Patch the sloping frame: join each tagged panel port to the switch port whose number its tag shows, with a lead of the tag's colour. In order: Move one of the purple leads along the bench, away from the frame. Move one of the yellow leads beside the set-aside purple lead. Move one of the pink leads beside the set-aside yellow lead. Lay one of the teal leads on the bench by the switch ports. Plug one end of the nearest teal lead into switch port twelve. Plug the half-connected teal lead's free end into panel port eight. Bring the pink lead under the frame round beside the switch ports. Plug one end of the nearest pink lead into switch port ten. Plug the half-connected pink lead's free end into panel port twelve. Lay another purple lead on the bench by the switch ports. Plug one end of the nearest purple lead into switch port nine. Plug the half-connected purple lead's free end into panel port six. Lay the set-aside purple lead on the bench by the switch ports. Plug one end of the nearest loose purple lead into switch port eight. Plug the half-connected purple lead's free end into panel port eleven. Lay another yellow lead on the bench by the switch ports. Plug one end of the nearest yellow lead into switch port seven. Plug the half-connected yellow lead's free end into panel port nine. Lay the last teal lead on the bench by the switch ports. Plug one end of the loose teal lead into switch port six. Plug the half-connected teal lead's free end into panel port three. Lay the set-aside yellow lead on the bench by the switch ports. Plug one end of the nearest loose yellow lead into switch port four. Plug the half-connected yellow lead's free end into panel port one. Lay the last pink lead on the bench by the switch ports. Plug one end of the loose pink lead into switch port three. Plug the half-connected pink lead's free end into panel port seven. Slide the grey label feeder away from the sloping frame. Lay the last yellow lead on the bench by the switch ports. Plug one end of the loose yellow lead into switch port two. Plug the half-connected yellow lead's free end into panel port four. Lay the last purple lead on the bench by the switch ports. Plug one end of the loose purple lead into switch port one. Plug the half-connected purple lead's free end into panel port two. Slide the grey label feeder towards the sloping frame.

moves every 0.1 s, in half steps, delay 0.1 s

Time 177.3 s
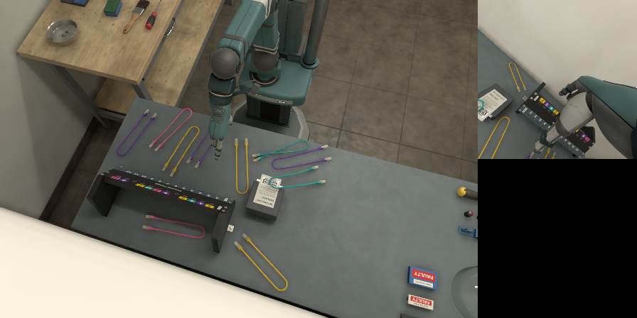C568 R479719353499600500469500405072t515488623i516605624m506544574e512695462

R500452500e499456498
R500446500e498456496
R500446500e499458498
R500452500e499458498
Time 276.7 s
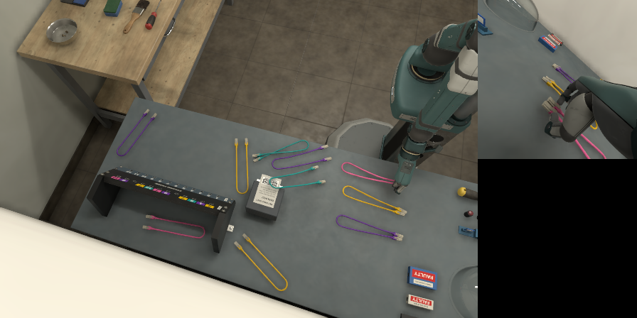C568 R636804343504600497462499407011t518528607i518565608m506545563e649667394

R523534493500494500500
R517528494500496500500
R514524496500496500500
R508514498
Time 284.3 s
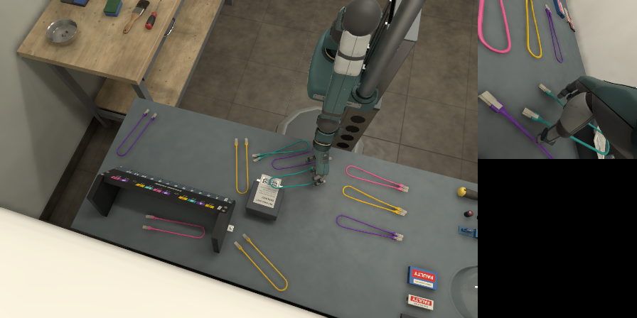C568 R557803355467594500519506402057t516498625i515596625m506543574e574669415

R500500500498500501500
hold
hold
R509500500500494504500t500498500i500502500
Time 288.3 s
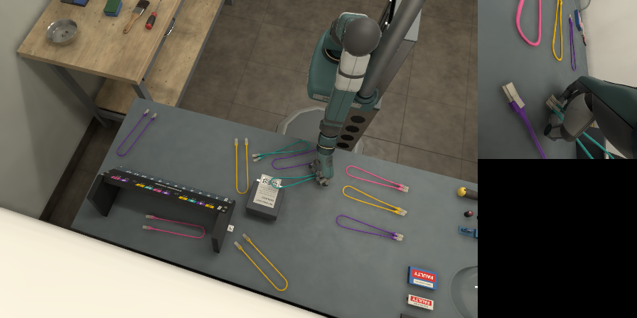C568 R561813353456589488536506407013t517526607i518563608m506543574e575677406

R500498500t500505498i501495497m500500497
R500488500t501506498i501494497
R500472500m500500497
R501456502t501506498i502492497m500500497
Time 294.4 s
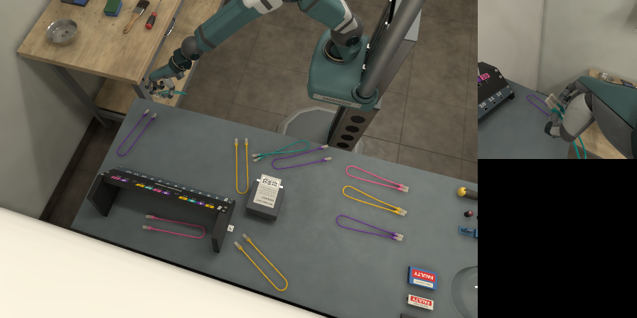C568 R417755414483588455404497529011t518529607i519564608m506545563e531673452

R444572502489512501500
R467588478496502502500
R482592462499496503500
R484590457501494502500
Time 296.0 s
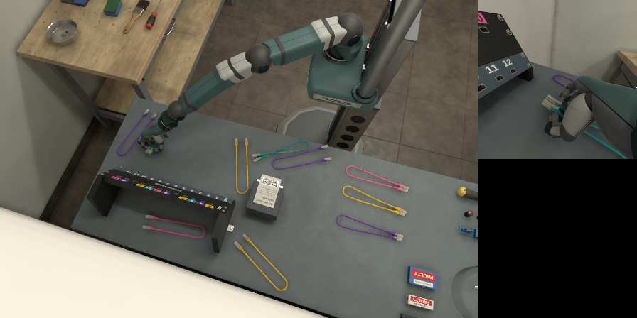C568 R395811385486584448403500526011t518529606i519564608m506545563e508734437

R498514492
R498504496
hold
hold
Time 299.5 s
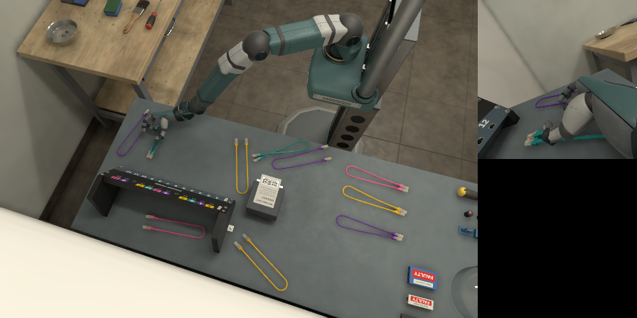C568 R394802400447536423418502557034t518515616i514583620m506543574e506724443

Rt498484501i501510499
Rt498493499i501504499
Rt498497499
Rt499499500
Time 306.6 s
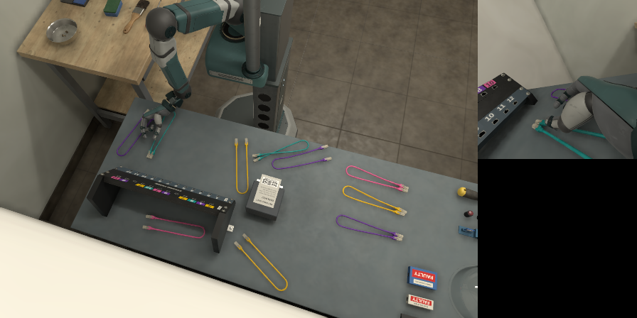C568 R394803398487535407401501514012t515527624i515566625m506543575e431698445

R505526502
R504526503
R504524503
R503520501t500495500i500505500
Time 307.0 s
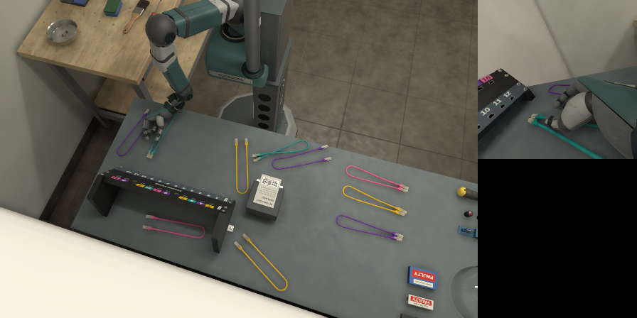C568 R395808399487535407401501514012t515527624i515566625m506543575e429703444

R504512500502500499500t500490500i500510500
R504502500i500510500
R506498499500498500500t499492500
R508500498t499495500
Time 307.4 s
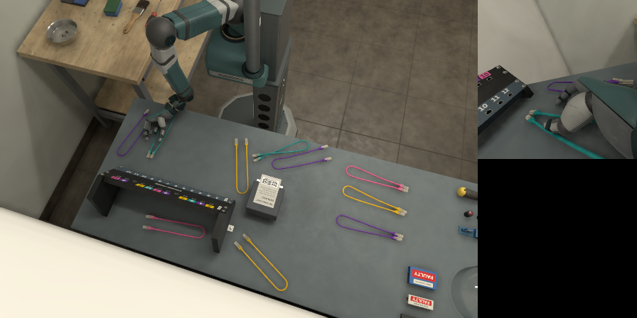C568 R396810399488536407401502514025t516519624i515575626m506543575e429705443

R508500498t500498500
R506500499
R504500500t499500500
hold
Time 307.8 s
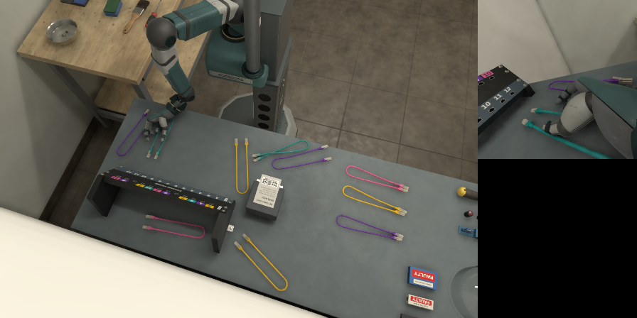C568 R397810399489536407401502513028t515517624i515576625m506543575e429705442

hold
Rt499506500i500494500
Rt499502500i500498500
Rt500507499i501493499m500500498
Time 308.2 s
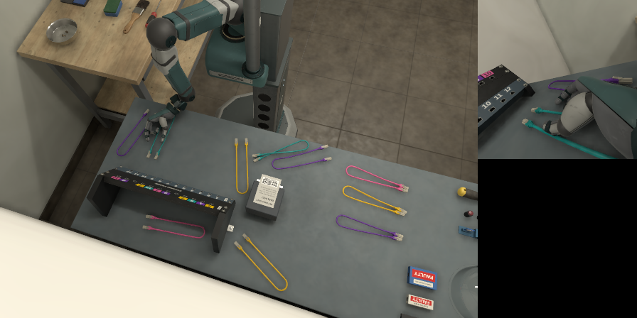C568 R397810399489536407401502513027t515518624i515575626m506543575e429706442

Rt500505500i500494500m500500499
Rt500504500i500495500m499500500
Rt500503500i500497500m500500501
Rt500504500i500497500
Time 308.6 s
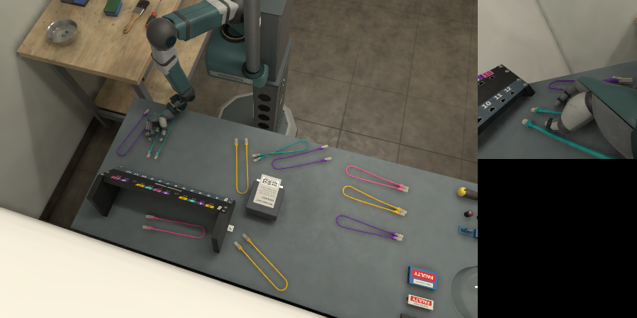C568 R397810399489536407401502513016t515525624i515568625m506543574e429706442

Rt500504499i500495499
Rt500502500i500498500
Rt500503499i500496499
Rt500498500i500501500
Rt500503499i500496499m500500499
Rt501507498i501492498m500500497
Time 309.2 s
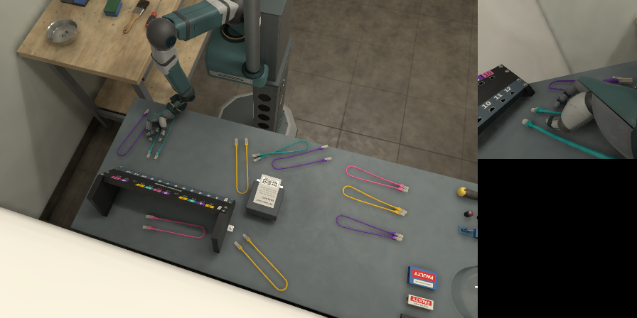C568 R397810399489536407401502513010t515529624i516564625m506543574e429706442

Rt501511497i501489497
Rt501509498m500500497
Rt499494502i499508502m500500502
hold
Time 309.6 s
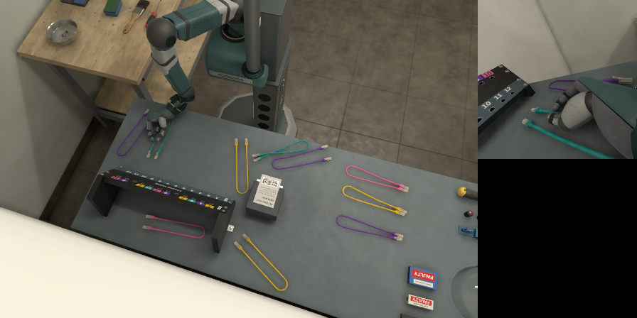C568 R397810399489536407401502513000t516537621i517555622m506543571e429706442

R500496500
R499486498m500500502
R498476492500498500500
R493482477
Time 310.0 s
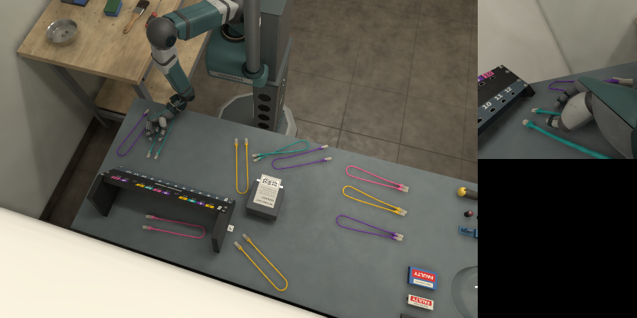C568 R397809398489536407401502513011t515529624i516565625m507543574e430704443

R488494461499496503500
R484502452499496503500
R485504454501496502500
R489508468500496500500
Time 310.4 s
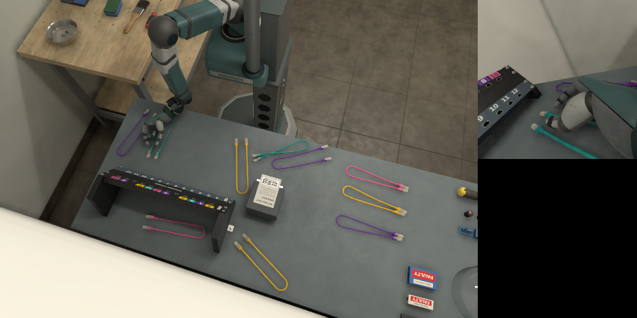C568 R395807391491535407400501510011t515528624i515565625m507543575e431703441

R493514481
R497516493
R499514498
R500508500
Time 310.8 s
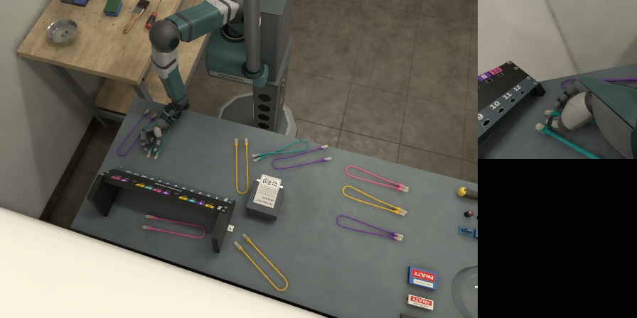C568 R393809386493535407400501508011t515528624i515565625m507543575e432706440

hold
hold
Rt500505500i500496500
hold
hold
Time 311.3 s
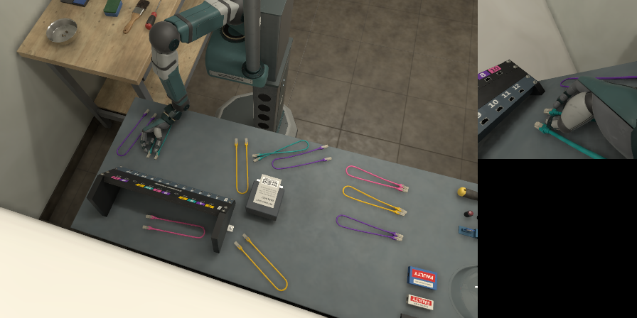C568 R393810386493535407400501508011t515528624i515565625m507543575e431707440

Rt499504500i500496500
Ri500496500
Rt499503500i500496500
Rt499500500i500499500
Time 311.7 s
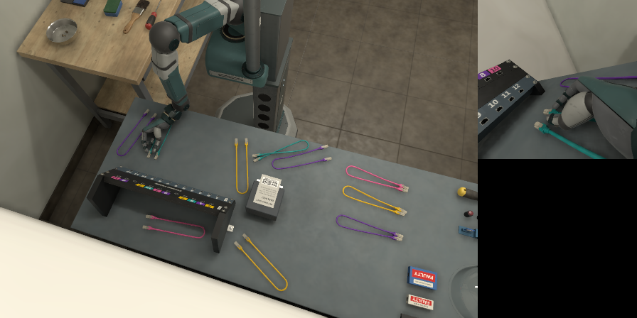C568 R393810386493535407400501508003t516533624i516560625m507543575e431707440

Rt500506498i501494498m500500499
Rt501511496i502489496m500500497
Rt501514495i502487495
Rt501511497i502490497m500500497
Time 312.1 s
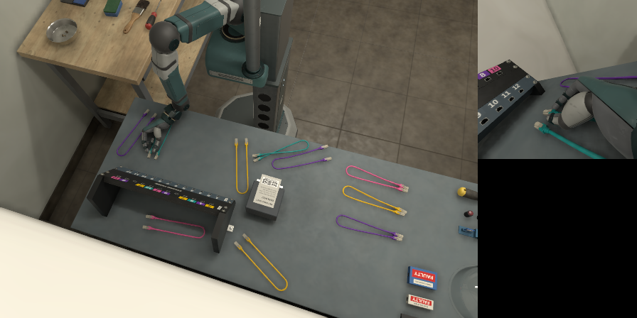C568 R393810386493535407400501508001t516534624i516558625m507543574e431707440

Rt500510497m500500497
Rm500500497
Rm500500497
hold
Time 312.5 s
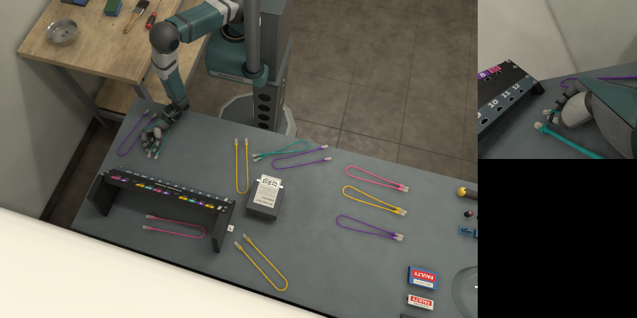C568 R393810386493535407400501508001t516535624i516558625m506544571e431707440

Rm500500497
hold
hold
R500492500m500500497
R499484503
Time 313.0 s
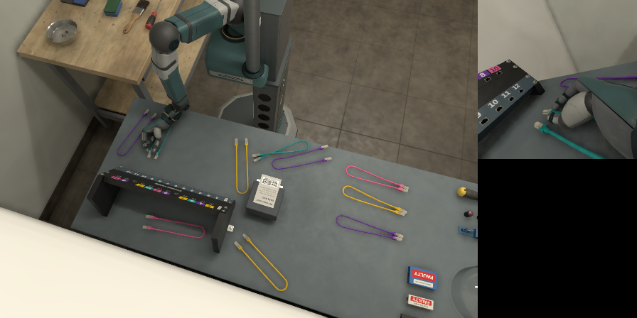C568 R393810386493535407400501508001t516535624i516558625m506544567e431707439

R492478511501502502500t501508498i501492497m500500497
R483474519503504501500t501506499i501494498m500501498
R470478530505508497500
R463482535507510497500i500494498
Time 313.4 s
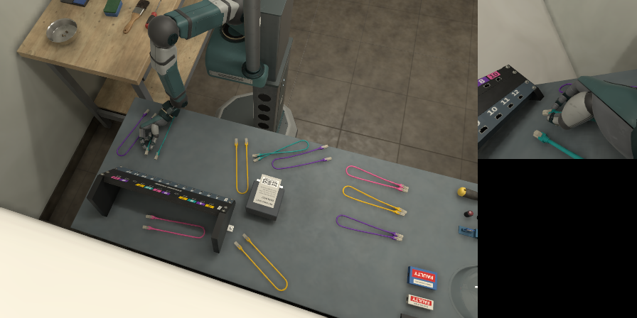C568 R392807388491536407400500510002t515535624i516558625m507544564e431703442

R465488534505508497500
R474490525504506498500
R485496516504504498500
hold
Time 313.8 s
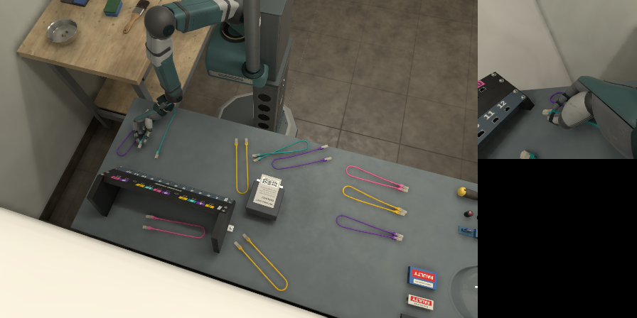C568 R385804395486540409401502516002t515535624i516558625m507545564e430698447

hold
hold
B496500500
B484500499
R502498499 B468500498
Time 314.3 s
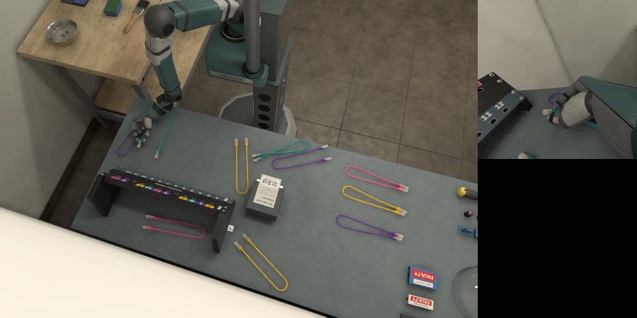C568 R384804395486541410401502516002t515535624i516558625m507545564e430697447

B454500498
B447500497
B446500497
B452500497
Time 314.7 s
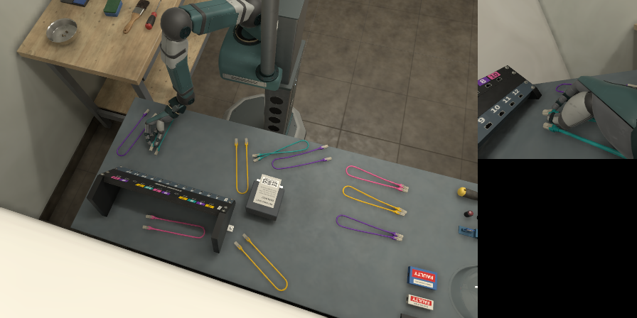C568 R400804391486541410401502517002t515535624i516558625m507545564e446697443

B465500498
B482500499
hold
Rt500506498
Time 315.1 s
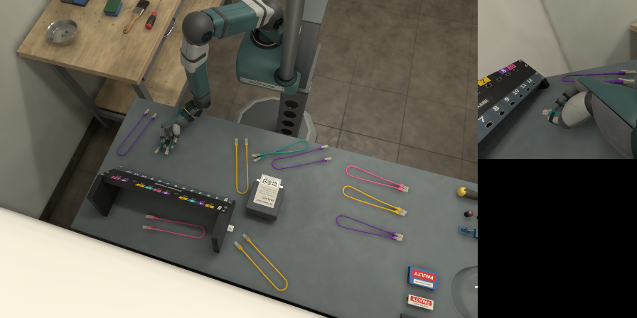C568 R414803387485541410402502517002t515535624i516558625m507545564e460697439

hold
hold
hold
hold
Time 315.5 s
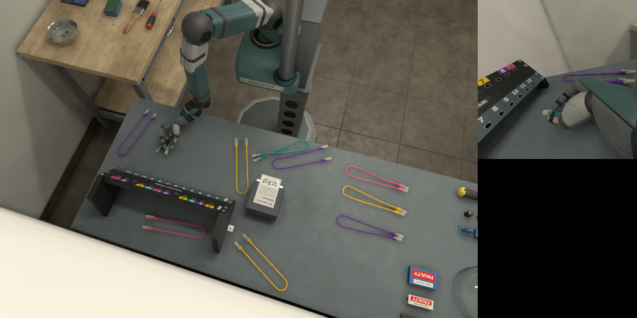C568 R414804387485541410402502517002t514535624i516558625m507545564e460697439

R488500503500502500500
R475500507500504500500
R461500512500506500500
R452500516500508500500
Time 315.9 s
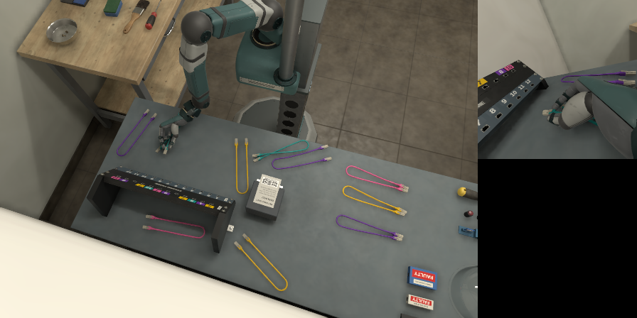C568 R411804387484541410402502519002t514535624i516558625m507545564e459697439

R444500517500510500500
R441498519500510500500
R441500519500510500500
R441500519500510500500
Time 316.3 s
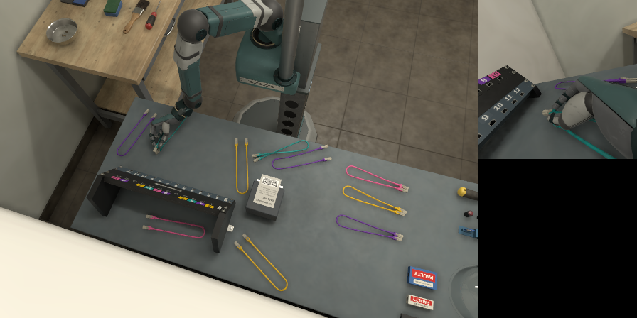C568 R402804390479541411403502524002t514535624i516558625m507545564e456699443

R442500518501508502500
R447500518501508502500
R458500515500506500500
R470498512500506500500
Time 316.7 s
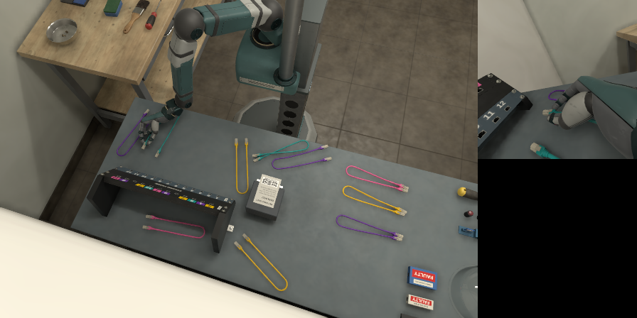C568 R389804394473541413405501530002t514535624i516558625m507545564e452701446

R484498508
hold
hold
hold
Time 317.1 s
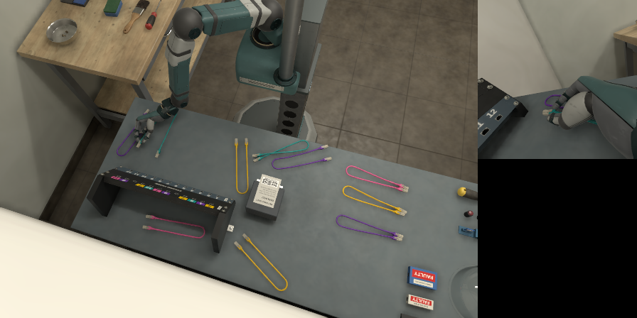C568 R384804395471541413405501532002t514535624i516558625m507545564e451701447

hold
R500500500 B499500500
B491500500
B476500500
B460500500
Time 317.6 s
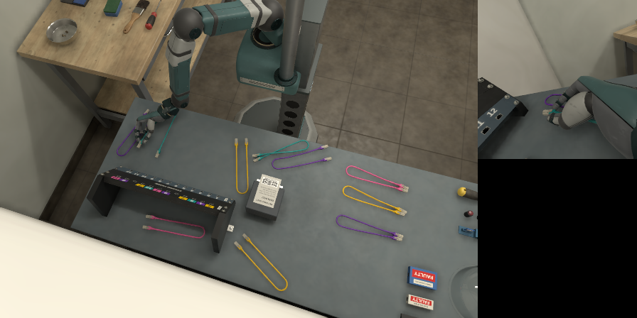C568 R386804395471541413405502532002t514535624i516558625m507545564e452701447

B449500500
B445500500
B448500500
B458500500
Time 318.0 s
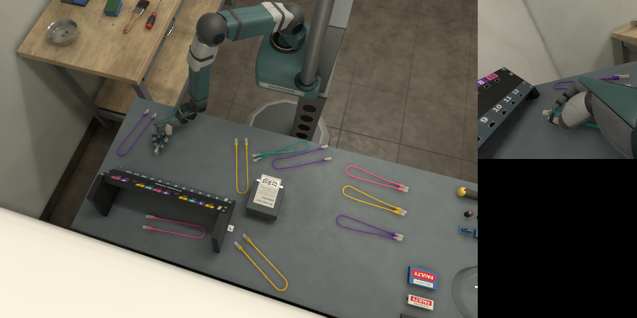C568 R406804388471541413405501532002t514535624i516558625m507545564e470701441

B473500500
hold
hold
hold
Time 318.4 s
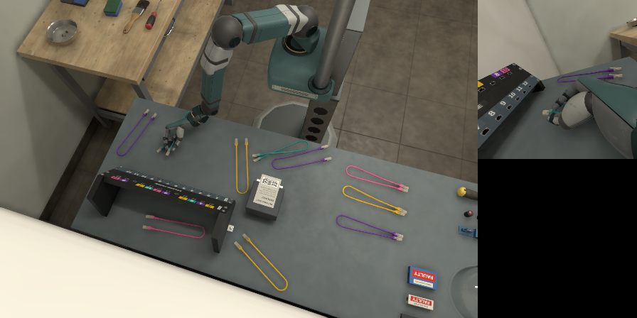C568 R416804385471541413405501532002t514535624i516558625m507545564e482701437

R502500499500500500500
R502498499
hold
hold
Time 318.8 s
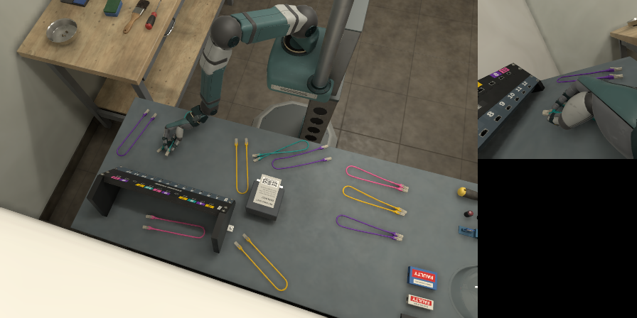C568 R415804385471541413405501532002t514535624i516558625m507545564e482701437

hold
R489494496504500498500
R474488492507500497500
R458482486511500495500
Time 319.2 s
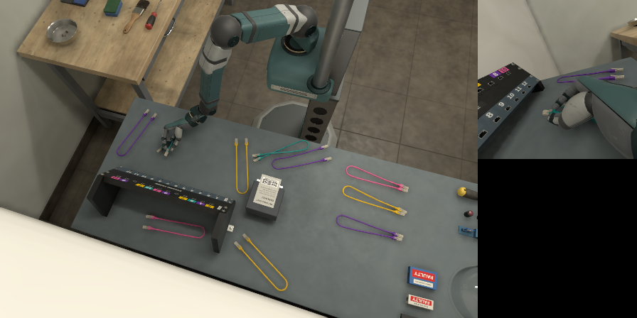C568 R414803385471542414405502532002t514535624i516558625m507545564e482701437

R448478484514498496500
R440476482515498495500t500507498i501492498
R438474481516498492500t500509497i502491497
R436472481516498492500t500507498i501492498
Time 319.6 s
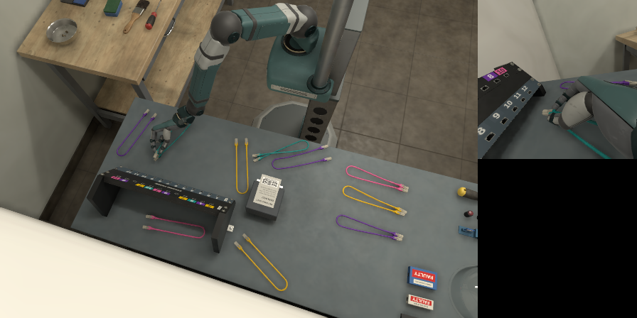C568 R403799381474551418405502531002t514535624i516558625m507545564e482699439

R436472481516498492500t501509498i502491497m500500499
R438476481514496493500t501510497i501489496
R442478476513496494500t502512496i502488495
R456484472509496496500t502513496i502487495
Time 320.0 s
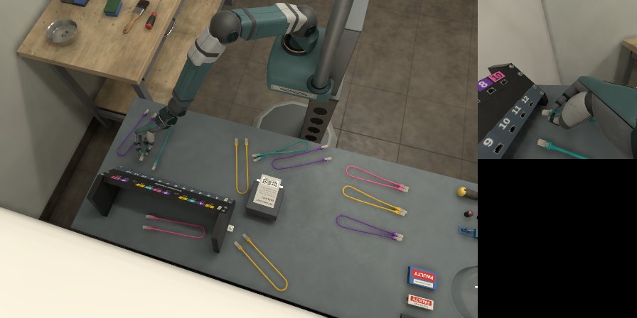C568 R390794376479561424405504530002t513535624i516558625m507545563e482699440

R472492469505496497500t503515495i503485495
R484496470503496501500t502512496i502488496
R490498474t502507498i501492498
R495500485500498500500t502505499i500494498
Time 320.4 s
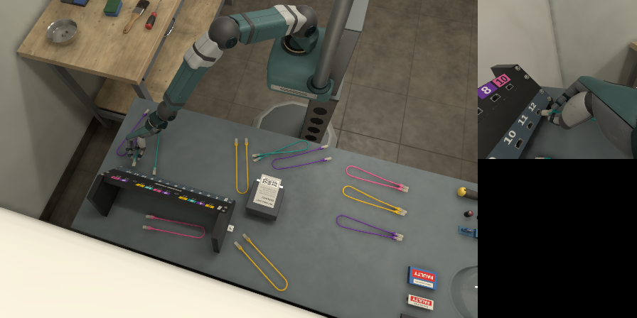C568 R385793370482564426404504527001t513535624i517558625m507545563e480703438

R498500496
Rm500500501
hold
hold
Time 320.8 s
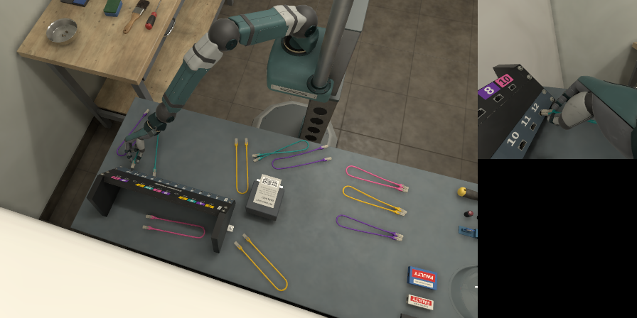C568 R384793369482564426404504526002t514534624i516558625m507545563e480704437

R500500500
hold
R500500500501500497500
R496498500507500492500
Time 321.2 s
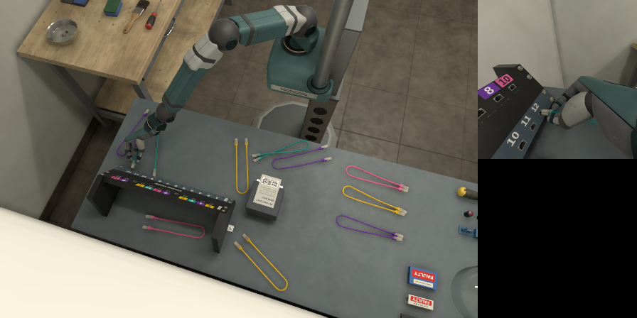C568 R384793369482564426404504526002t514534624i516558625m507545563e480704437

R493498499511498486500
R491498500514498482500
R493500499515498484500
R493502494509498491500
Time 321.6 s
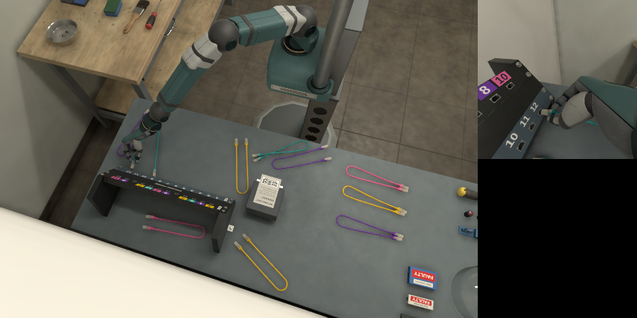C568 R383793369490572431404512526002t514534624i516558625m507545563e480705437

R497504493503498496500
R498504496
hold
R498500501500500500500
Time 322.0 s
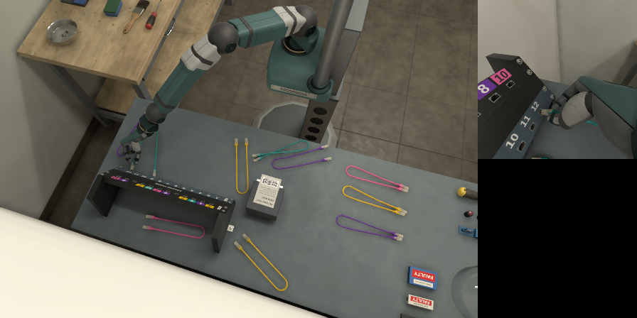C568 R383794368493574433404514525002t514534624i516558625m507545563e479707437

R500500500
hold
hold
R500500500501498502500
R499502498501496506500
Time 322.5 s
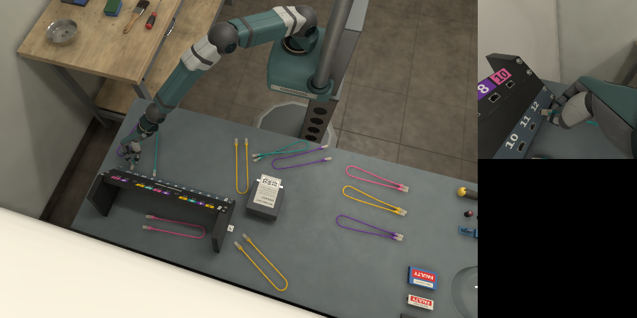C568 R383794368493574433404514525002t514534624i516558625m507545563e479707437

hold
hold
R500498500t502507498
hold
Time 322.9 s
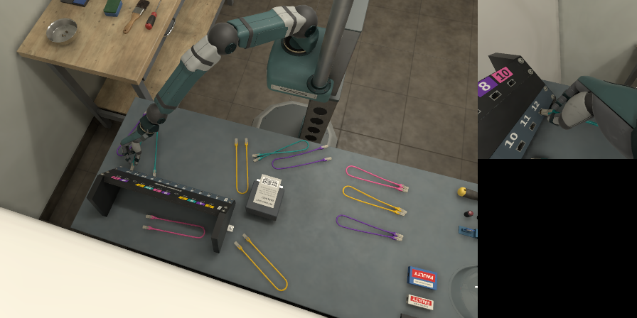C568 R383795367492574433404511524002t514534624i516558625m507545563e479708437

hold
R500500500
R499500498
hold
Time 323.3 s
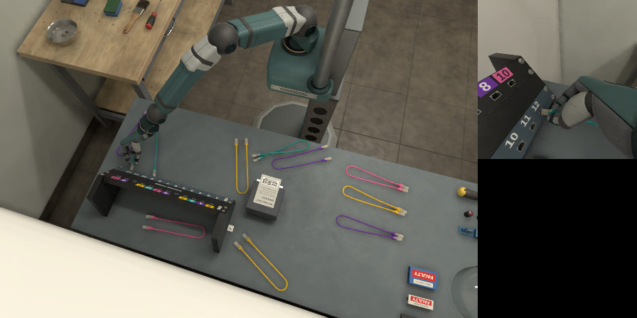C568 R383795367492574433404511524002t515535624i516558625m507545563e479708437

R500500500
hold
hold
R500502500
hold
